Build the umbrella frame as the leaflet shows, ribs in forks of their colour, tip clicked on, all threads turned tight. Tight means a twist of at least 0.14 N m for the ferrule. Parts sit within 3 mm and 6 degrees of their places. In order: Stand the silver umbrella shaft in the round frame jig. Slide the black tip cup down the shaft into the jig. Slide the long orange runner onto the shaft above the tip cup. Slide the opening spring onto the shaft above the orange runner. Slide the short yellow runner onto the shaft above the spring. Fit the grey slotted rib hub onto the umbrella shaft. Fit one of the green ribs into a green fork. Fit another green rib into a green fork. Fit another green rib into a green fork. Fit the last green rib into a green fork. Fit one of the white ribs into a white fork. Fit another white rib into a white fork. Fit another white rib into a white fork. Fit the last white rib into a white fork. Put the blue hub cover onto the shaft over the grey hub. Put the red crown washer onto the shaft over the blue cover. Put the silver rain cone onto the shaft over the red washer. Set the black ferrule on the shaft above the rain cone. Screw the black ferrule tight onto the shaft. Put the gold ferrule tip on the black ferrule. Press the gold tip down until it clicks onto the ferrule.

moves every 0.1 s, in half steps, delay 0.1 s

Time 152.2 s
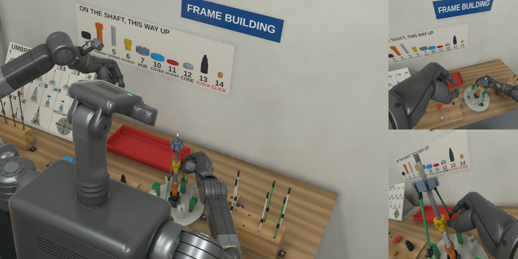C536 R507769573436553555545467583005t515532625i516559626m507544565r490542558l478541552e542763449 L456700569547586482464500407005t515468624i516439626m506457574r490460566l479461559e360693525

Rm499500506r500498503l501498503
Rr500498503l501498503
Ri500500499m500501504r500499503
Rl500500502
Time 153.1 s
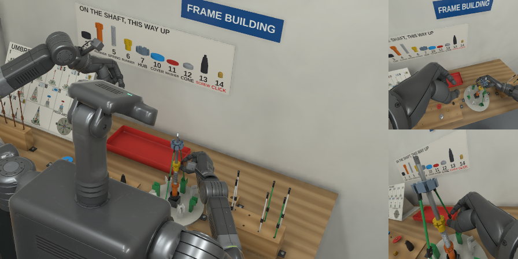C536 R508768572436554555544467583006t515532625i515561625m507543574r490540566l479538559e542763449 L456700569547586482464500407005t515468624i516439626m506457574r490460566l479461559e360693525

R524474456494502499500
R524476438490502498500
R513488421
R498506412
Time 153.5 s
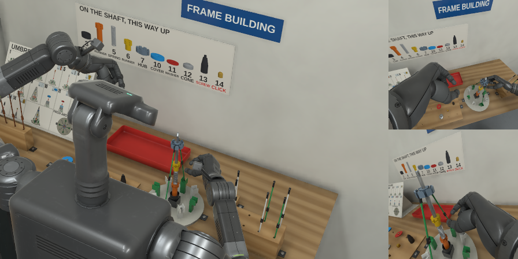C536 R513764563438557553545470584006t515532625i515561625m507543574r490540566l478539559e546765442 L456700569547586482464500407005t515468624i516439626m506457574r490460566l479461559e360693525

R488522405503500503500e505524409
R486530403505498503500e503518400
R500528406e511508402
R522520415498500500500e525492413
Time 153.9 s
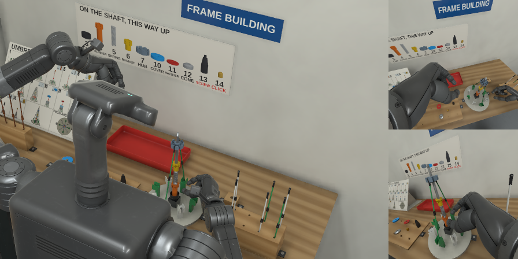C536 R511769541437556554545470584006t515532625i515561625m507543574r490540566l478539559e547770423 L456700569547586482464500407005t515468624i516439626m506457574r490460566l479461559e360693525

R548512420490502498500e543478423
R567504426484502497500
R577502428480504496500
R581500429480504496500
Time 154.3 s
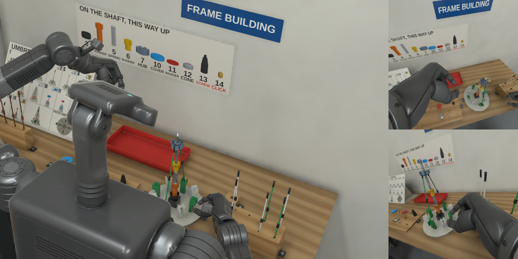C536 R522771524439561551546475585006t515532625i515561625m507543574r490540566l478539559e555766405 L456700569547586482464500407005t515468624i516439626m506457574r490460566l479461559e360693525

R583500428480504496500
R583500430480504496500
R581500429480504496500
R580500431480504496500
